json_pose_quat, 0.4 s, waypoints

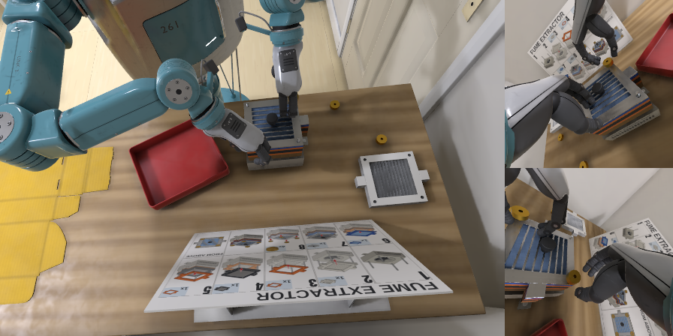R 528 -63 131, 0 0 -100, 89 46 0, 35, tips 15 21 124, 24 71 125, 7 71 125. L 471 73 131, 0 1 -100, -91 42 0, 34, tips 16 -22 125, 24 -71 125, 6 -71 125. Base. Camera 782 -165 705, -35 14 -92, 55 83 -9
{"right": {"position": [0.528, -0.063, 0.131], "rotation": [0.002, -0.521, -0.853, 0.002], "gripper": 0.035, "thumb": [0.015, 0.021, 0.124], "index": [0.024, 0.071, 0.125], "middle": [0.007, 0.071, 0.125]}, "left": {"position": [0.471, 0.073, 0.131], "rotation": [0.001, -0.540, 0.841, 0.003], "gripper": 0.034, "thumb": [0.016, -0.022, 0.125], "index": [0.024, -0.071, 0.125], "middle": [0.006, -0.071, 0.125]}, "base": [0.000, 0.000, 0.000]}

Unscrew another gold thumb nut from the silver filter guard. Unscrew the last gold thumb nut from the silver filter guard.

{"right": {"position": [0.499, -0.052, 0.132], "rotation": [-0.002, -0.549, -0.836, 0.000], "gripper": 0.032, "thumb": [0.015, 0.023, 0.124], "index": [0.023, 0.070, 0.125]}, "left": {"position": [0.460, 0.104, 0.132], "rotation": [-0.001, -0.512, 0.859, 0.001], "gripper": 0.032, "thumb": [0.016, -0.024, 0.125], "index": [0.024, -0.070, 0.125], "middle": [0.006, -0.070, 0.126]}}
